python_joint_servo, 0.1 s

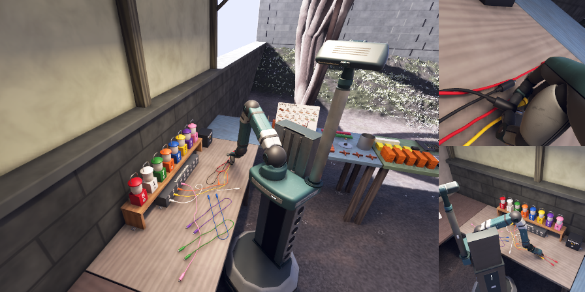R joints 108 58 113 -31 19, -76 -508 777, 16 -12 -98, -54 -84 2, 2, tips 18 34 106, 18 58 108, 7 44 64. Torso joints 688. Base. Camera 815 560 1752, -51 -70 -51, -82 58 2
arm.servo_j([1.879, 1.010, 1.979, -0.536, 0.323])
arm.gripper.move(0.002)
arm.move_thumb(0.018, 0.034, 0.106)
arm.move_index(0.018, 0.058, 0.108)
arm.move_middle(0.007, 0.044, 0.064)
torso.move(0.688)
base.move(0.000, 0.000, 0.000)

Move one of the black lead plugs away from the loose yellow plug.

arm.servo_j([1.835, 0.994, 1.912, -0.445, 0.102])
arm.gripper.move(0.000)
arm.move_thumb(0.018, 0.037, 0.105)
arm.move_index(0.019, 0.054, 0.107)
arm.move_middle(0.007, 0.044, 0.065)
